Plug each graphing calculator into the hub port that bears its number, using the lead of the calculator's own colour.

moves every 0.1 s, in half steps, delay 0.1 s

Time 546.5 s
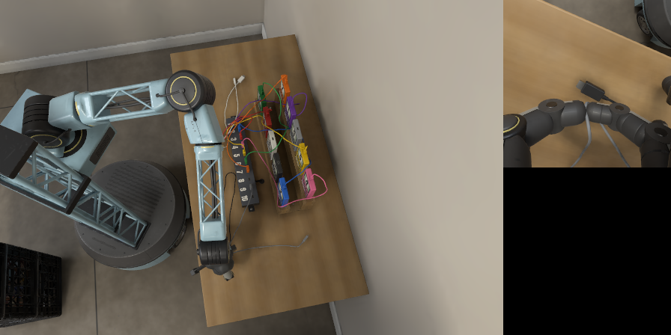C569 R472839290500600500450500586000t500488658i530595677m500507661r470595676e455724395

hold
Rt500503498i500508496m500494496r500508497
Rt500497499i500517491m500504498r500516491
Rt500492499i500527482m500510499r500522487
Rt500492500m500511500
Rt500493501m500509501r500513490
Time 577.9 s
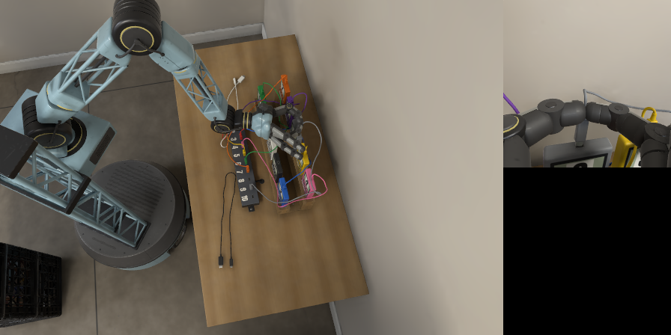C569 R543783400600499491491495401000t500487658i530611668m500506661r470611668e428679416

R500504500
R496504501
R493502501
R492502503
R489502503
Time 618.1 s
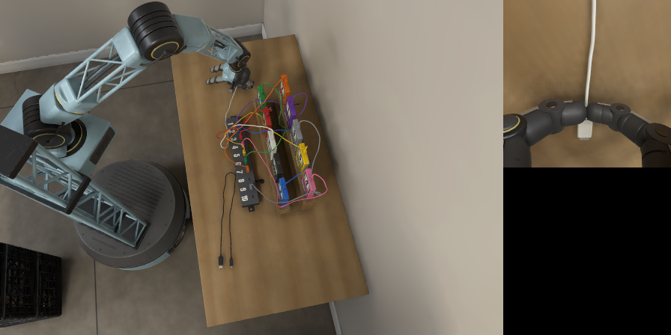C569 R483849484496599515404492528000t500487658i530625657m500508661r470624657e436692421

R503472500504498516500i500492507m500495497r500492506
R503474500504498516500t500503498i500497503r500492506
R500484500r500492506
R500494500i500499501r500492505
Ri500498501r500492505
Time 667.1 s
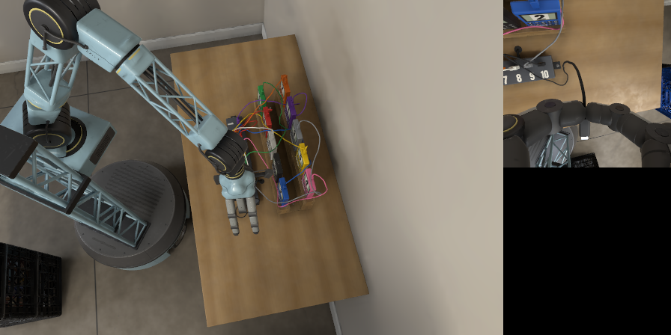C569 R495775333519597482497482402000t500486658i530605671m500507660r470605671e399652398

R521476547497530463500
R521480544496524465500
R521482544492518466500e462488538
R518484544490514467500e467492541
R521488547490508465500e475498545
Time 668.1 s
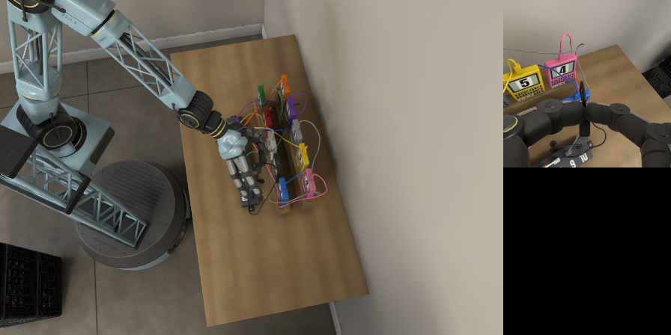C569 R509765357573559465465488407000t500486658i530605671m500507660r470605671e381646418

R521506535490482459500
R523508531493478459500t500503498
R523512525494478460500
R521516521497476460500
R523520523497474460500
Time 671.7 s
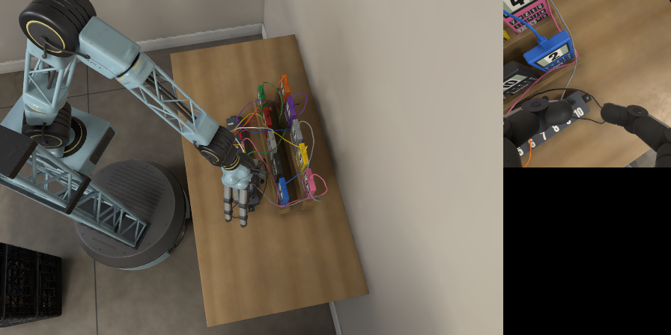C569 R500793343534593483460498408030t500472658i530624657m500525660r470625657e399652392

R482560473513454541500e566548439
R480570475508446534500
R477578480504444521500
R479578484501452510500
R480570486501464504500
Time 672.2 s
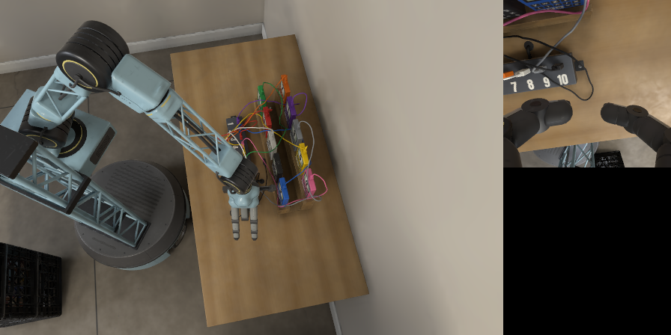C569 R494810337505600500504500400030t500472658i530624657m500525660r470625657e414663377

R486556492501476501500
R489540494500488500500
R493522499499494499500
R497510500
hold
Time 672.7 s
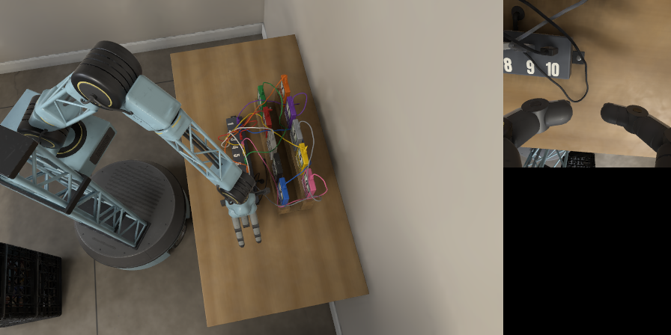C569 R490823335503600501525500403030t500472658i530625657m500525660r470625657e420669371

hold
hold
R510502504500490500500t500504500m500496500
R523508508500476500500t500506500m500495500
R531514514500456500500
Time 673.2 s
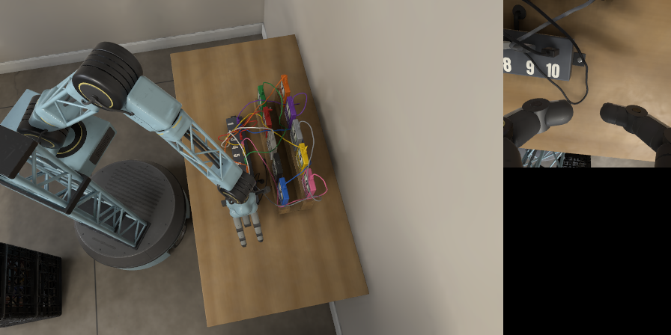C569 R492824335503600501530500405026t500474658i530625657m500523660r470625657e420669371

R534516517501442499500t500500499m500498499
R531516514501446499500t500501499i500496503m500496498r500497502
R527518513500456500500t500501500i500501500m500499500r500499500
R521514510500470500500t500499500i500501500m500498500
R514512508500484500500t500502499i500497503m500496498r500498502
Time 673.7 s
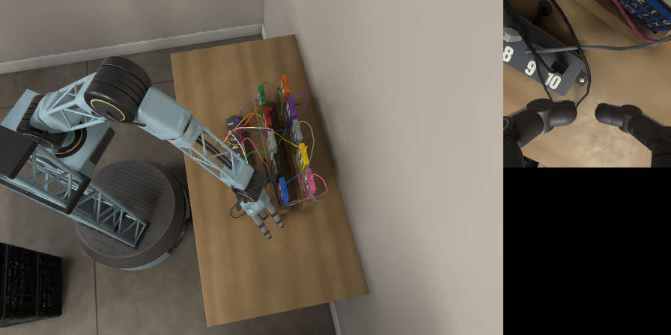C569 R500829339502600502569500427019t500477657i530624657m500519659r470623658e424675366

R507504501501494499500t500501500i500499500m500501500r500502499
R501502501i500501499m500502501
hold
R499500501500500500500
R501500501i500504496
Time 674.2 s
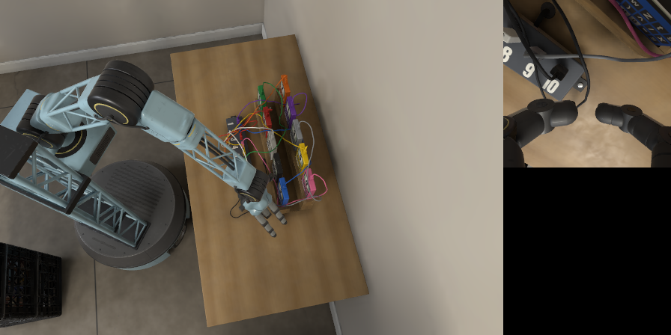C569 R501830340502600503572500431018t500478657i530622659m500519660r470625657e426676364

R504508504
R508516506
R508522506i500504496
R507524504
R504522504
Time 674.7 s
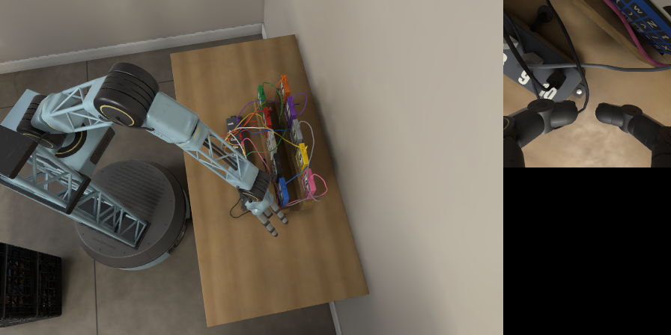C569 R503834341502600503572501431018t500478657i530622660m500519660r470625657e428679365

R501516504
R499510501
R500506500
hold
R500500500
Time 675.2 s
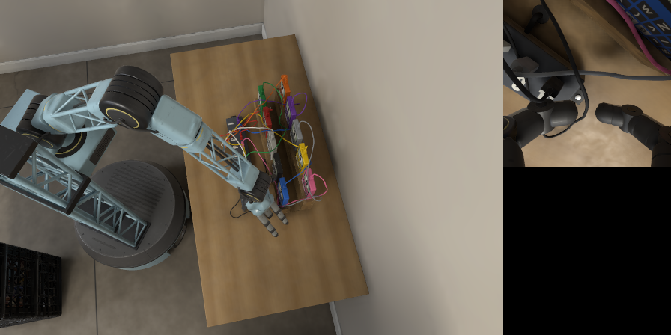C569 R503837341502600503572501431018t500478657i530622660m500519660r470625657e430681364

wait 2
Rt500502500i500503497m500498500
Rt500505500m500495500
hold
Rt500504500m500495500
Rt500503500m500495500
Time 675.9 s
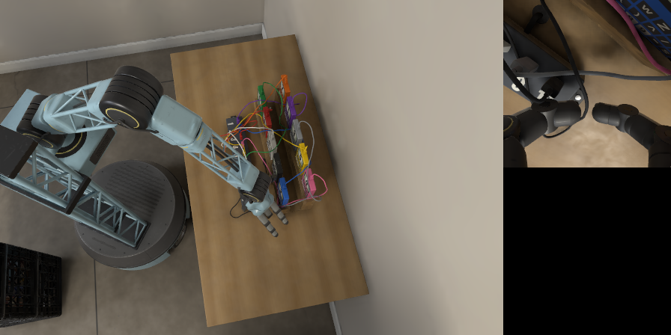C569 R503837341502600503572500431010t500482657i530621660m500515660r470625657e430681364

Rt500503500m500495500
Rt500504500m500495500
Rt500504500m500495500
Rt500504500m500495500
Rt500505500m500495500
Rt500502499m500497499
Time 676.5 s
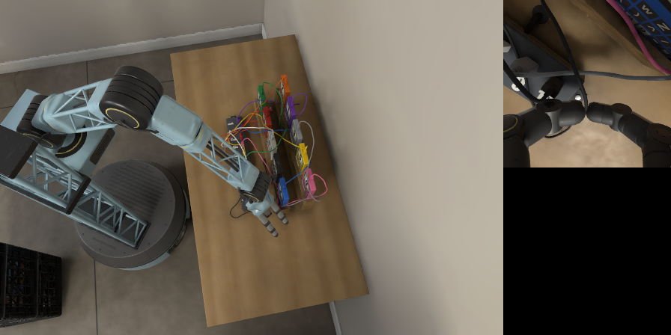C569 R503837341502600503572500431000t500486659i530621660m500509661r470625657e430681364

Rt500503498i500503497m500495497r500499501
Rt500505496i500499500m500491494r500496504
R500498500t500507496i500495504m500489494r500492507
R499488496i500494505r500491507
R496476490i500495504r500492507
R493460484i500496503r500492506e479478490
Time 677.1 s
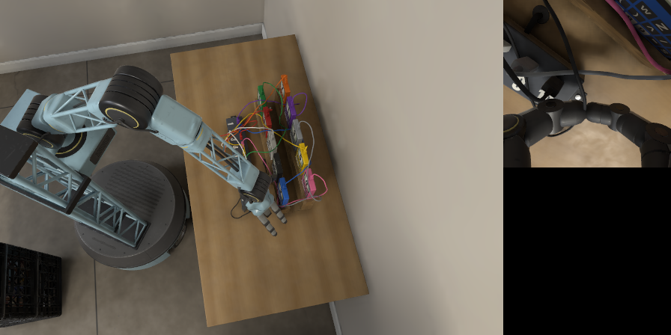C569 R503836341502600503572500431000t500487658i530613666m500507660r470618663e429681364

R493450482r500492505e473472490
R496444479i500497502r500492505
R497446483r500493504
R497444486r500493504
R497442489i500499500r500493504
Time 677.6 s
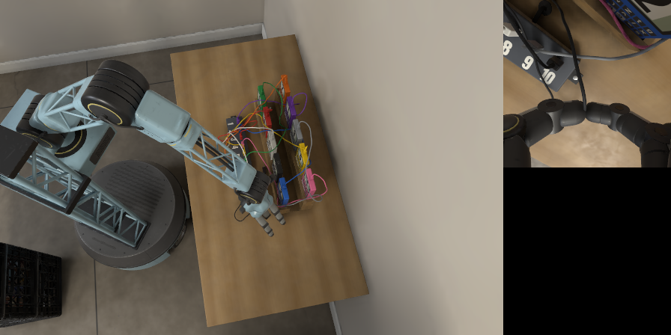C569 R502822336503600503572500431000t500487658i530608670m500507661r470605671e421672363

R500442492i500499501
R501444496i500497501r500496502
R503442497i500496502
R501442499
R501450501i500495503r500498501
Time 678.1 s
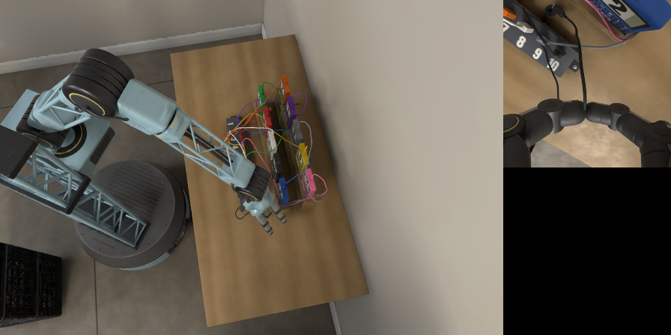C569 R502807334503600503572500431000t500487658i530604672m500507661r470598675e416667365

R501460501i500495503
R503470500i500496502
R501480501
R501492501
Ri500498500
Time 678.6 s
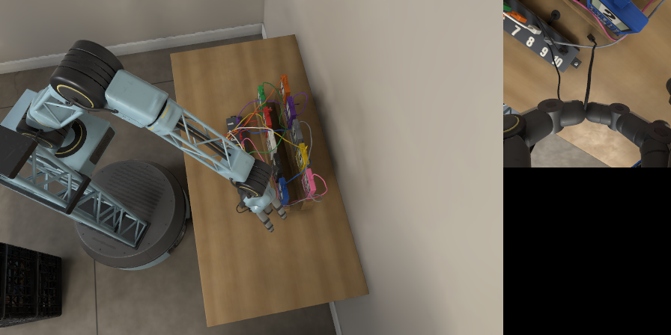C569 R502797335502600503572500431000t500487658i530599675m500507661r470597676e412663367

hold
Ri500497501
R500498500i500498501
R507486507
R516472513
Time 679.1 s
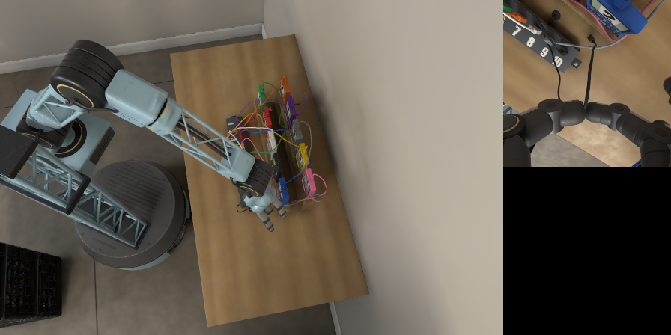C569 R502797335502600503572501431000t500487658i530596676m500507661r470597676e412663367

R525452520
R531438520e493492510
R530430518e490490507
R524428516e489490508
R514426508e484488510
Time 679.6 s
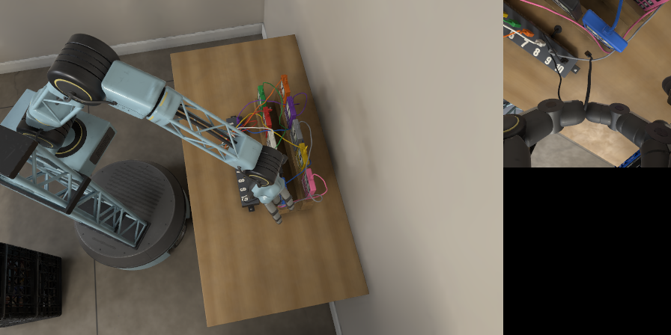C569 R509784339502600503572500431000t500487658i530595676m500507661r470597676e410661370

R506426500e480486506
R500434492e482486501
R496446490e483488500
R496462493e487492499
R497474494
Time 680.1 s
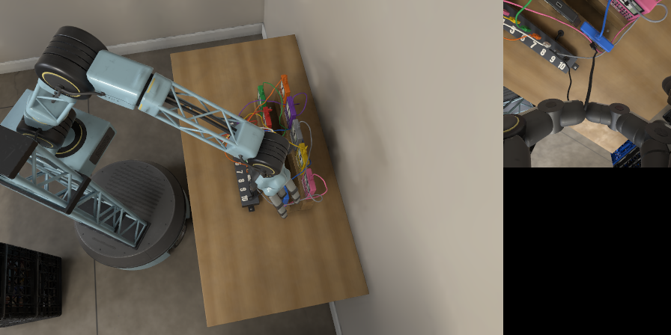C569 R510766339503600503572500431000t500487658i530595676m500507661r470597676e406658371

R497486497
hold
R500500500
hold
hold
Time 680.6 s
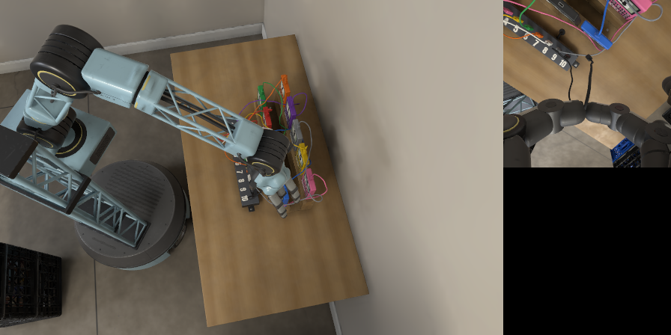C569 R510762338502600503572501431000t500487658i530595676m500507661r470597676e405657371

hold
hold
hold
hold
hold
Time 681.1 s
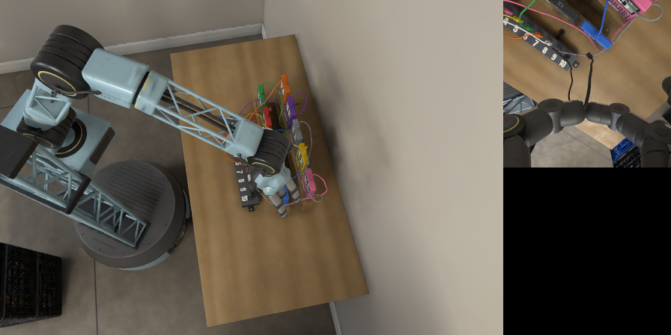C569 R510762338502600503572501431000t500487658i530595676m500507661r470597676e405657371

hold
hold
R497500497
R492504486
R483510472
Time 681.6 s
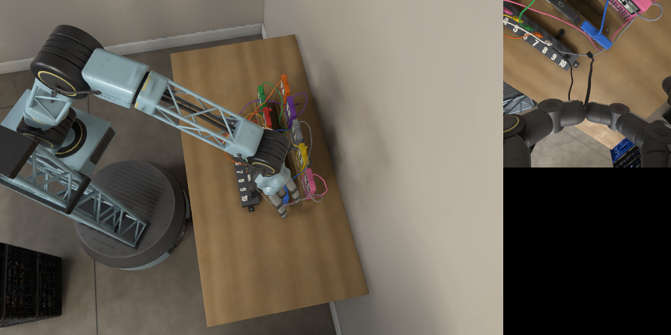C569 R510762338502600503572501431000t500487658i530595676m500507661r470597676e405657371

R472518455500498500500
R465526442
R463530438500498500500
R465534439500496500500
R466538443500496500500
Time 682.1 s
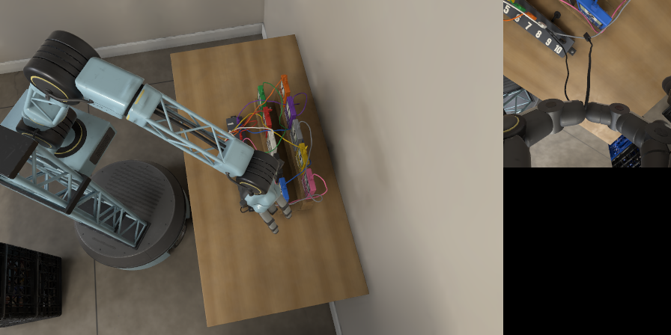C569 R502768326502600503573501432000t500487658i530595676m500507661r470597676e402656366

R466544446500496500500
R472550449500494500500
R477554452499492499500
R484558451497492500500e513520465
R492558452499492501500
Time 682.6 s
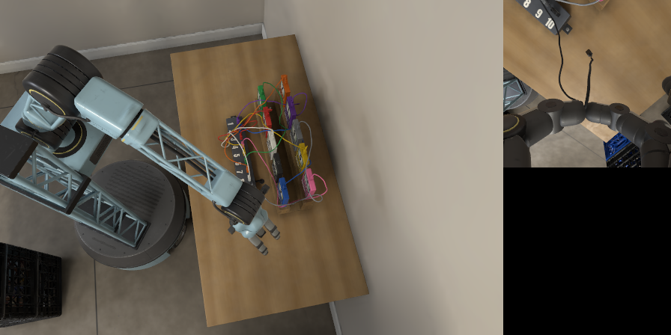C569 R494780311502600503577500436000t500487658i530595676m500507661r470597676e403659359

R500560449500492500500
R506560452500492500500
R510558453499492499500
R511558452499494499500
R514560452500494500500
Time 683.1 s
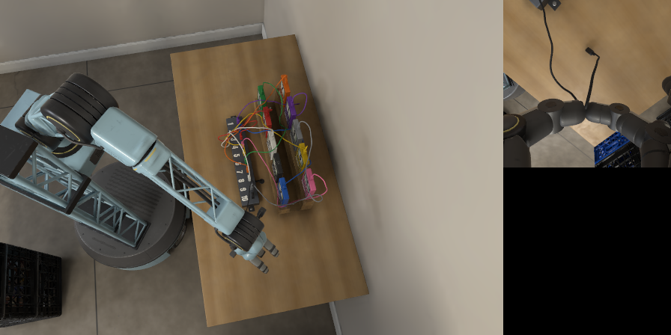C569 R494797298501600503581501442000t500487658i530595676m500507661r470597676e410668348

R514562452500494500500
R513562453499494499500
R511560455499494499500
R511562458499494499500
R513564459499494499500
